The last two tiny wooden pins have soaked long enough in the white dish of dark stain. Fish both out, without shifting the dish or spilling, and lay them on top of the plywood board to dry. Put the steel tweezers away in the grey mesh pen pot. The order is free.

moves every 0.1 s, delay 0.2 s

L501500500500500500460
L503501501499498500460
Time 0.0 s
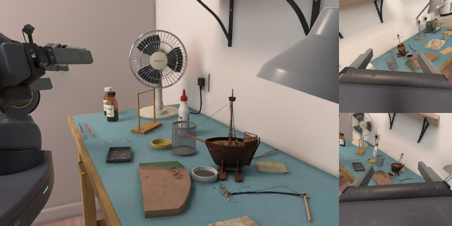C514 R457514382556507583576457452110e359467334 L427518496597507477476535410110e343475448

L508502502498496500460
R501500500 L519506504497493500500
L532511506496491502460
L544516507496491505460
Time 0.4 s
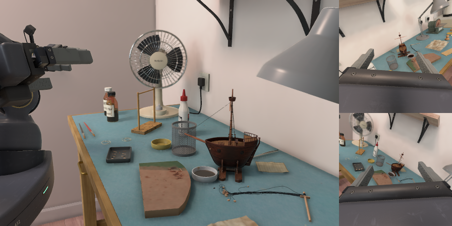C514 R457514382556507583576457452110e359467334 L431519497598506482481533408090e344475449

L550519508498493507460
L553521508500495509467
L552521508501496510500
L553522507503496511500
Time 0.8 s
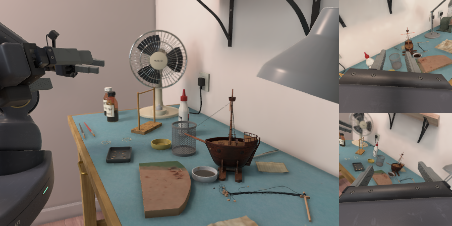C514 R457514382556507583576457452110e359467334 L451527500599515491487529405032e351469462

L553521506504497511500
L551521506503497511500
L553521507503496512500
L552521507502495512500
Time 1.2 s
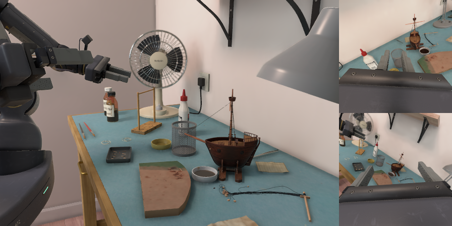C514 R457514382556507583576457452110e359467334 L470535502596529496487530406028e362465475

L551521506501495511500
L551521505500494511500
L553521505498493511500
L551520504496493511500
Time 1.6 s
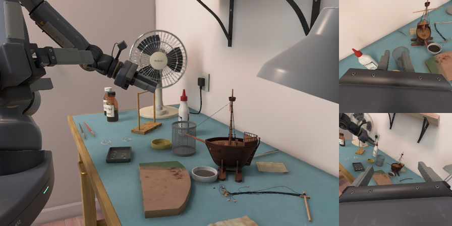C514 R457514382556507582576457452110e359467334 L492545505589545503488530405028e385462485

L551520504494493511500
L542516503494493509500
L527510503495495505500
L515505501496497503500
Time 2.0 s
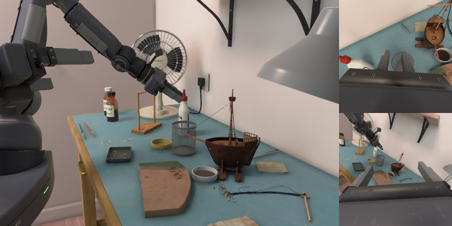C514 R458514382556507582576457452110e359467334 L516555507579561508494521402028e413465490

L512504501497498502500e506510518
L513505500497498502500e504514525
L513505501497498502500e502518531
L513504502497498502500
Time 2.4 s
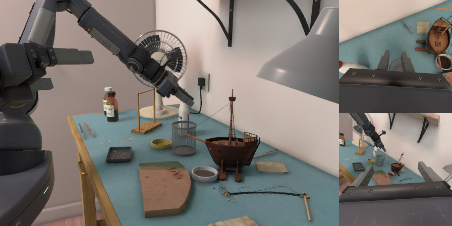C514 R458514382556507583576457452110e359467334 L521557507576564508496516401028e416468494

L515504501495498502500
L526510498491496504500
L537516497486495506500
L543520497486495506500
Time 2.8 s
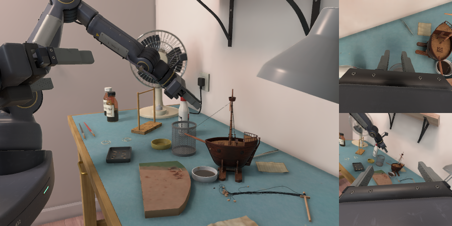C514 R458514382556507583576457452110e359467334 L528560507574567506500509400028e418476506

L545521497489495504500
L547522494494496501500
L547524494497497499500
L548526494498497497500
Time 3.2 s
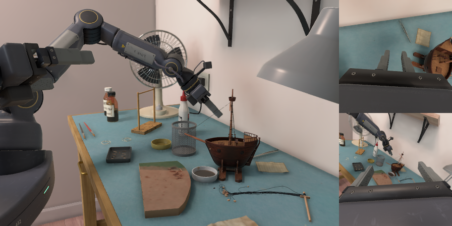C514 R458514382556507583576457452110e359467334 L549570506568574498508491401028e437497516

L547525494499496495500
L541523493500496494500
L536520493501497494500
L531518493500497494500
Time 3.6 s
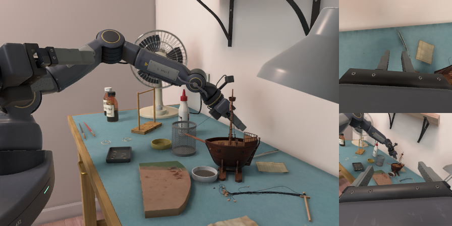C514 R458514382556507582576457452110e359467334 L567581504570571500512488401028e450509513

L528516493500497494500
L523514494500498495500
L517509495501498496500
L509504498
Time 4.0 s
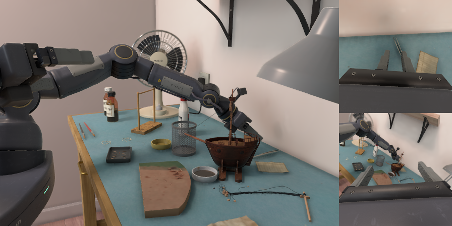C514 R458514382556507583576457452110e359467334 L580589501575566502515486402028e461521506

hold
hold
hold
hold
hold
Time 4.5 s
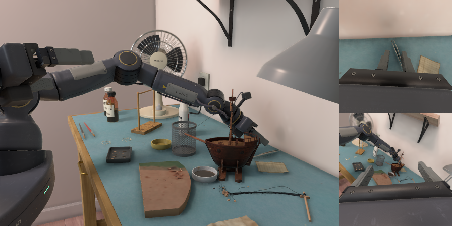C514 R458514382556507583577457452110e359467334 L583591500577564504516486402028e465526502

L498498499
L498497499
hold
hold
hold
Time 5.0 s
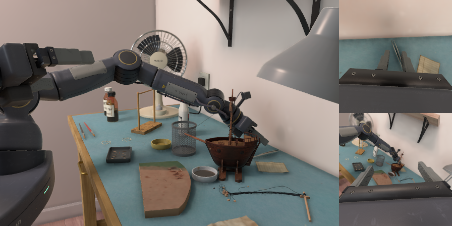C514 R458514382556507583577457452110e359467334 L583591500577564504516486402028e465525502

L502503497500499500495
L506508495500497500500
L508513492500496500500
L508516493500496500500
L505513495500497500500
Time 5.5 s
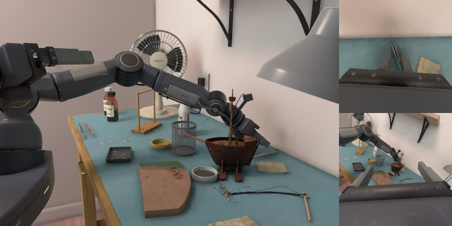C514 R458514382556507583576457452110e359467334 L585594498577564506519486403023e467528498

L502509498
L500503500
L499501500
hold
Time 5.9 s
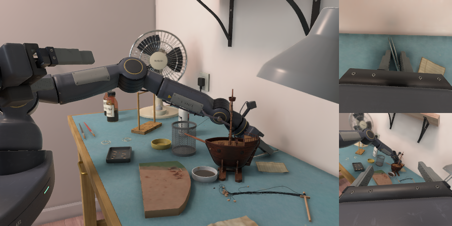C514 R458514382556507583576457452110e359467334 L587599497576564508522486403023e470531495

hold
L498500499500500500497
hold
L498501499
hold
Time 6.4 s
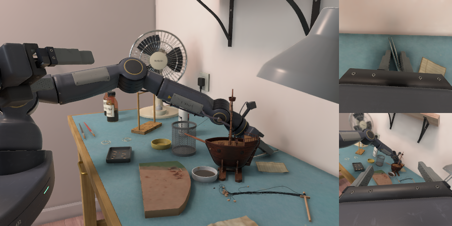C514 R458514382556507583576457452110e359467334 L587599497577564509522487403023e470531495

L498500499499500500497
hold
L499500499500500500497
hold
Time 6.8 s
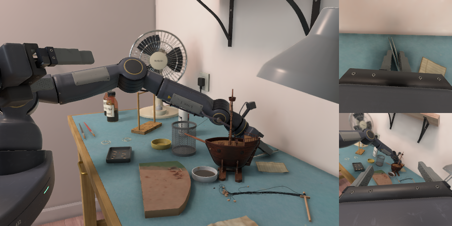C514 R458514382556507583576457452110e359467334 L587599497577564508522486403017e470531495

L499500500500500500497
hold
L499500500500500500497
hold
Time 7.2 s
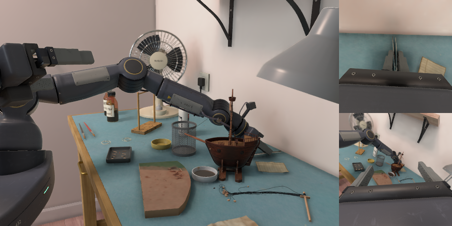C514 R458514382556507583576457452110e359467334 L587599497577563508522486403011e470531495

L499500500500500500497
hold
L499499499500500500504
hold
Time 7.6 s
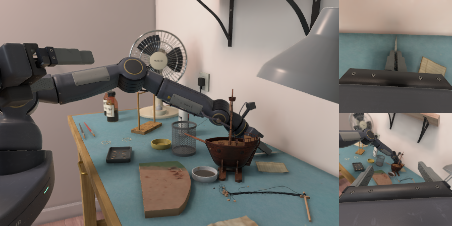C514 R458514382556507583576457452110e359467334 L587599497577563509522486403004e470531495

hold
hold
hold
hold
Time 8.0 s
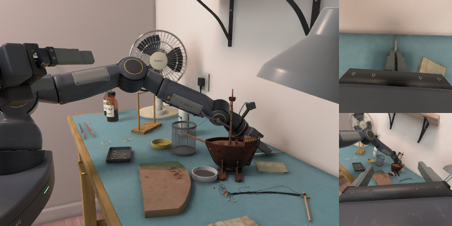C514 R458514382556507583577457452110e359467334 L587599497577563509522487403006e470531495

hold
L498497501
L498495501
L497493501
L497494501
L498495501
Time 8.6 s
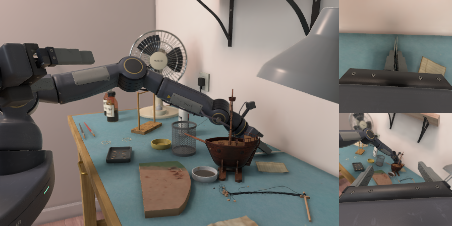C514 R458514382556507583577457452110e359467334 L587598497577564509522486403006e469529496

hold
hold
L499499499
hold
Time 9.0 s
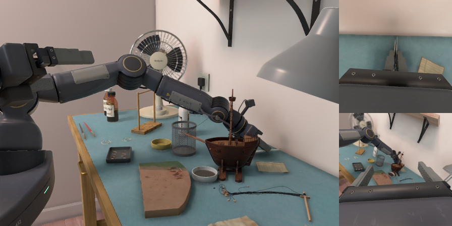C514 R458514382556507583577457452110e359467334 L586597498577564508522486403006e469529496

hold
L497496501499501501500
L495493502499502502500
L492488505499503502500
L489485506500505503500
L483481507500505505500
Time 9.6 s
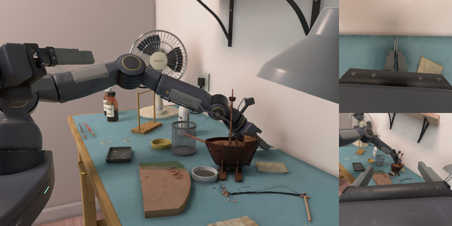C514 R458514382556507583577457452110e359467334 L585594499576565506520486403006e467528499

L477477508500505506500
L471475508500504507500
L468475509501504508500
L466475508501504509500e478471512
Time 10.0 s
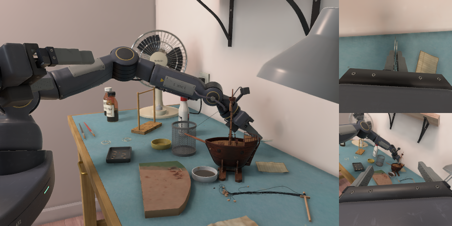C514 R458514382556507583577457452110e359467334 L577587502571570501515487402006e462523505

L465477506501504509500e479473510
L463477504501503509500
L461479503501503508500
L460480502501502507500
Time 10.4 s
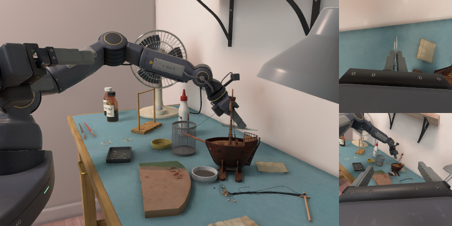C514 R458514382556507583577457452110e359467334 L563577505562578499510490401006e453511511

L460481501501502505500
L460483499501501504500
L460485498502501504500
L460485497502501504500
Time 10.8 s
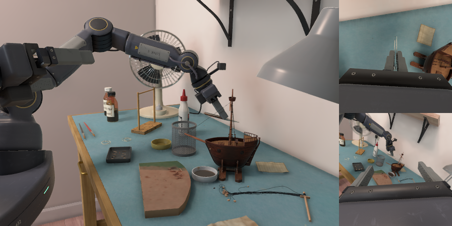C514 R458514382556507583577457452110e359467334 L547569506555583499508493401006e441499514

L459486496501501504500
L459487494501500504500
L459487492502501504500
L459488489502501504500
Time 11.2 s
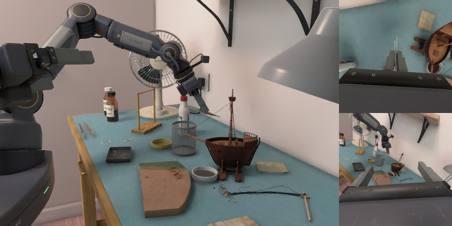C514 R458514382556507583577457452110e359467334 L530563505551586500507496400006e429488514

L461490486501501504500
L463492482502501504500
L465493478503501504500
L468495473504501503500
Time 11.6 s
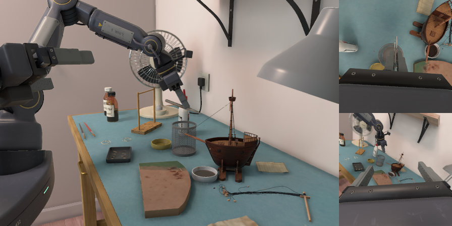C514 R458514382556507583577457452110e359467334 L514559500546589502506499400006e416478509

L471497469505500502500
L476500466505500502500
L480502464505501502500
L484505463505501502500
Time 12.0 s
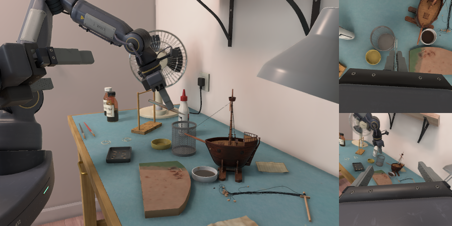C514 R458514382556507583576457452110e359467334 L501557488543590508506506400006e408470501

L488507462505500501500
L494511462505500501500
L500514463505501502500
L508519467505500504500
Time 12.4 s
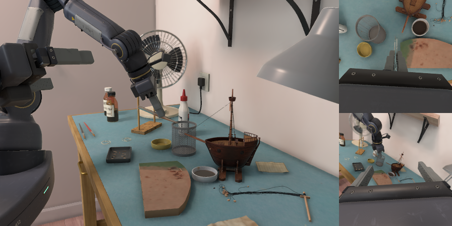C514 R458514382556507583576457452110e359467334 L495560473541590514505513401006e410468497

L516522471504499505500
L523524478503499504500
L526524485503499504500
L528525488503499504500
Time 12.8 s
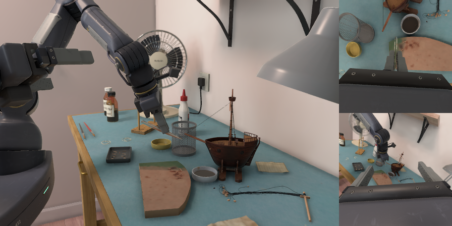C514 R458514382556507582576457452110e359467334 L501570459535591521504521402006e434477496

L529524489503500503500
L528522492502500503500e534527490
L525519496502499503500e529526492
L520516499502499503500
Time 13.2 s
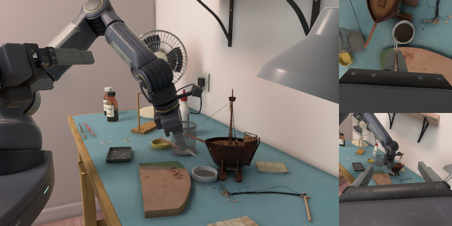C514 R458514382556507582576457452110e359467334 L512579454530592525503525403006e448486492

L517513500501499503500
L512509501
L507505501500500501500
L503501501
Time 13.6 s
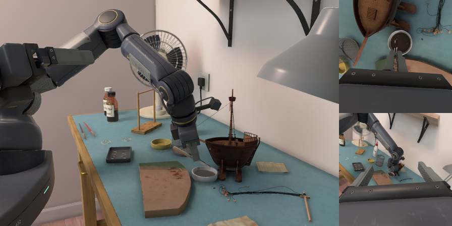C514 R458514382556507583576457452110e359467334 L521586454525593527504527404006e458495489

hold
hold
L499503500
L499507500
L499509500
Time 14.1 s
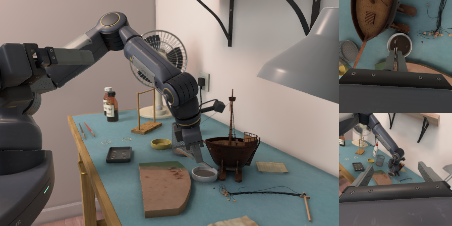C514 R458514382556507583576457452110e359467334 L522587454525593527503527404006e459497489

L499507500
L499505500
L499504500
hold
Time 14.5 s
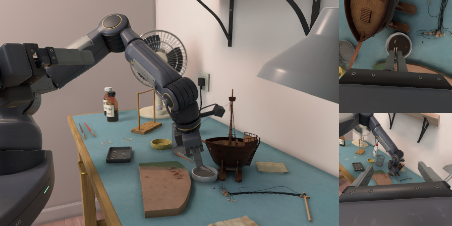C514 R458514382556507583577457452110e359467334 L522590454525593527504527404006e461498488

hold
hold
L499499500500500499497
hold
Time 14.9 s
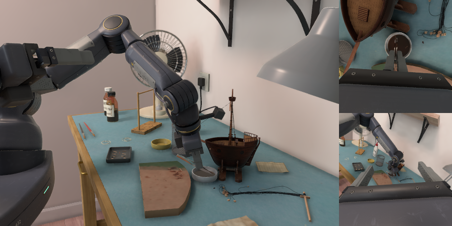C514 R458514382556507583577457452110e359467334 L522592454525593527503527404006e461499488

L499499500500500500500
hold
hold
hold
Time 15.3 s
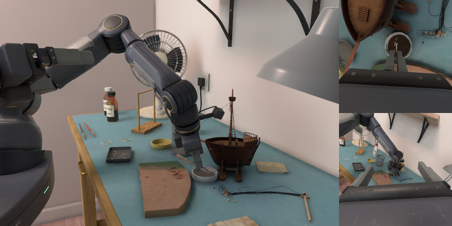C514 R458514382556507583576457452110e359467334 L522592454525593527504527404005e461499488

hold
L499500500500500500508
hold
hold
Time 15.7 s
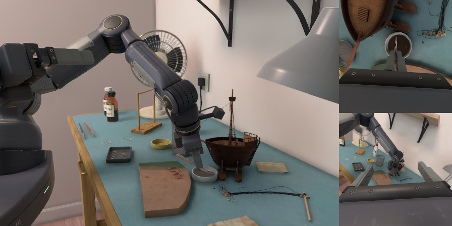C514 R458514382556507583577457452110e359467334 L522592454525593527504527404004e461499488

hold
hold
hold
hold
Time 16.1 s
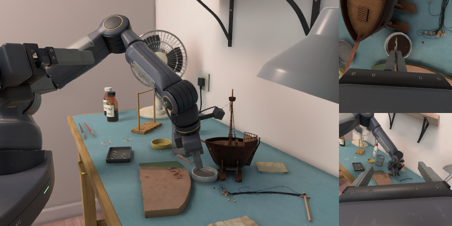C514 R458514382556507583577457452110e359467334 L522592454525593527504527404004e461499488

L498494500
L496488499
L491480495500501498500
L487476491499502496500
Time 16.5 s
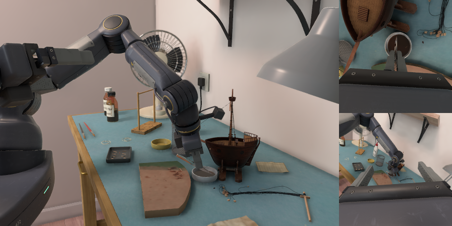C514 R458514382556507583577457452110e359467334 L522591454525593527504527404004e461499488

L482484484496503492500
L478495477493505487500
L475502474492507485500
L474504472492508485500
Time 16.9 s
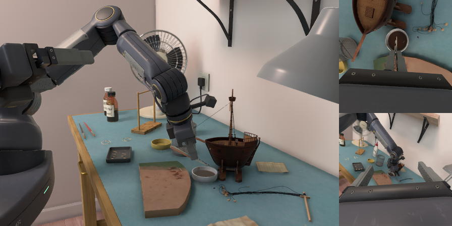C514 R458514382556507583577457452110e359467334 L517583450532592524503525403004e455492489

L474504472492507485500e495495500
L475503472492507485500e500501500
L474502472491507484500
L475502473492507485500
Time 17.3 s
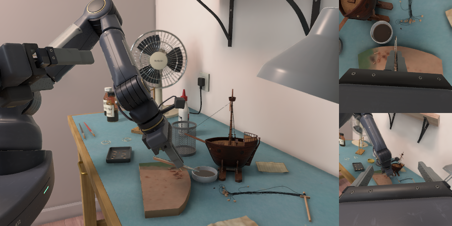C514 R458514382556507583577457452110e359467334 L507585439553584510497514401005e451487489

L476504473492507484500
L479506475492506486500
L484513481494504491500
L489519487
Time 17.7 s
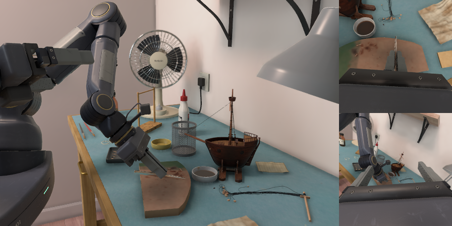C514 R458514382556507583577457452110e359468334 L496586427571571494488504401005e456492487

L494517492
L497510496
L499504500
L499501501
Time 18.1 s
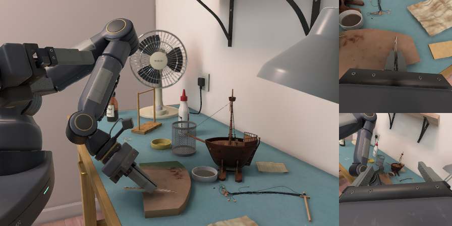C514 R458515382556507583577457452110e359468334 L491593421576564488485500401005e465503483

hold
hold
L499499500500500499500
L499500500500500499510
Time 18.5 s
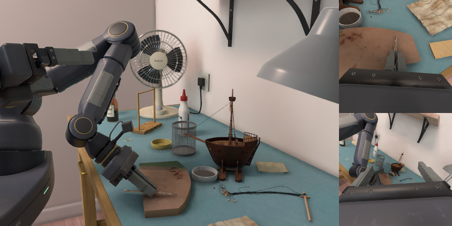C514 R458514382556507583576457452110e359468334 L491594420576564488485500401005e466504482

L499501500500500500506
hold
hold
hold
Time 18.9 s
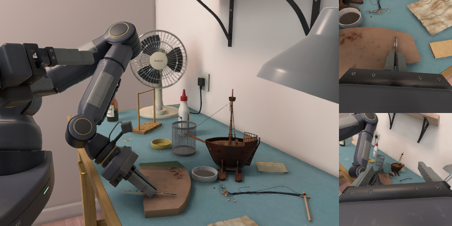C514 R458514382556507583577457452110e359468334 L491594420576564488485500401013e466504482

hold
L499500501500500500497
hold
hold
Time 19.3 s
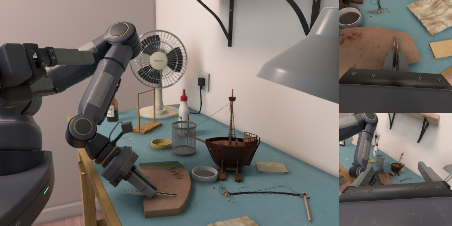C514 R458514382556507583577457452110e359468334 L491594420576564488485500401006e466504482

hold
hold
hold
hold
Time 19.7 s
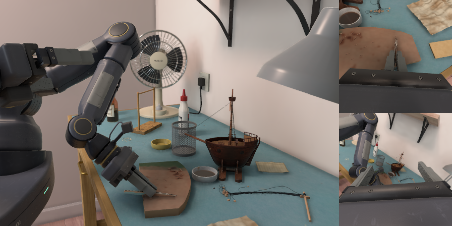C514 R458514382556507583576457452110e359468334 L491594420576564488485500401006e466504482

hold
hold
hold
hold
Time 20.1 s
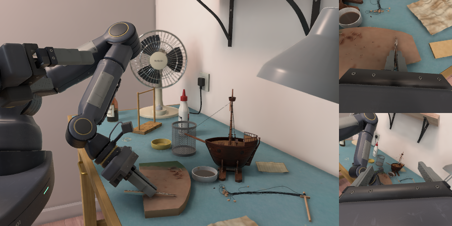C514 R458514382556507583577457452110e359468334 L491594420576564488485500401006e466504482

hold
hold
hold
hold
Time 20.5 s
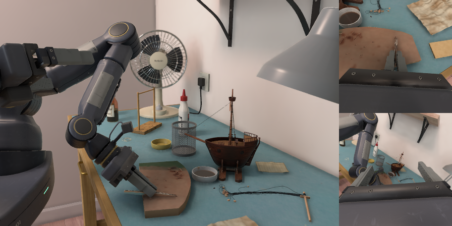C514 R458514382556507583577457452110e359468334 L491594420576564488485500401006e466504482

hold
hold
hold
hold
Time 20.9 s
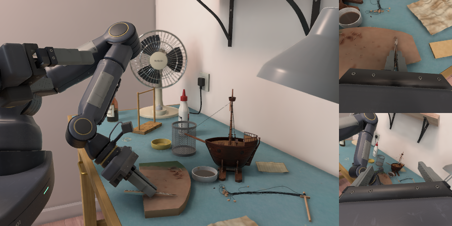C514 R458514382556507583577457452110e359468334 L491594420576564488485500401006e466504482

hold
hold
hold
hold
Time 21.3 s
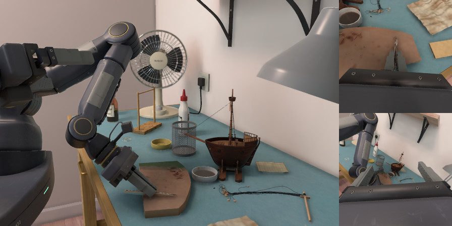C514 R458514382556507583577457452110e359468334 L491594420576564488485500401006e466504482

hold
hold
hold
hold
